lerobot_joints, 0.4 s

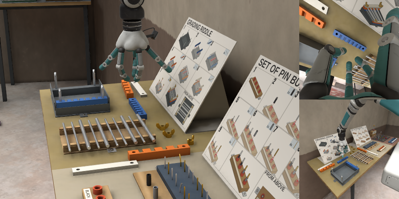R joints 10 54 85 0 41 112, 656 -101 123, 0 0 -100, -52 -86 0, 33, tips 0 -25 146, 112 -36 130, 15 20 147, -14 20 146, -111 -36 131. Torso joints 861. Base. Camera 145 -1547 578, 34 88 -33, 93 -37 -1
{"j1.pos": 9.6, "j2.pos": 54.0, "j3.pos": 84.9, "j4.pos": -0.1, "j5.pos": 41.3, "j6.pos": 111.5, "grip.pos": 21, "thumb_x.pos": 0.0, "thumb_y.pos": -24.6, "thumb_z.pos": 146.4, "index_x.pos": 111.6, "index_y.pos": -36.1, "index_z.pos": 130.4, "middle_x.pos": 14.6, "middle_y.pos": 20.1, "middle_z.pos": 146.6, "ring_x.pos": -14.4, "ring_y.pos": 20.0, "ring_z.pos": 146.4, "little_x.pos": -111.3, "little_y.pos": -35.8, "little_z.pos": 130.7, "t1.pos": 861.2, "forward.pos": 0.0, "left.pos": 0.0, "turn_left.pos": 0.0}

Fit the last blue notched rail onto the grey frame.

{"j1.pos": 9.0, "j2.pos": 54.4, "j3.pos": 83.9, "j4.pos": -0.5, "j5.pos": 41.8, "j6.pos": 77.8, "grip.pos": 21, "thumb_x.pos": 0.0, "thumb_y.pos": -24.7, "thumb_z.pos": 146.4, "index_x.pos": 112.6, "index_y.pos": -36.5, "index_z.pos": 129.4, "middle_x.pos": 14.9, "middle_y.pos": 20.5, "middle_z.pos": 146.7, "ring_x.pos": -15.1, "ring_y.pos": 20.5, "ring_z.pos": 146.5, "little_x.pos": -113.4, "little_y.pos": -36.5, "little_z.pos": 128.5, "t1.pos": 861.2, "forward.pos": 0.0, "left.pos": 0.0, "turn_left.pos": 0.0}
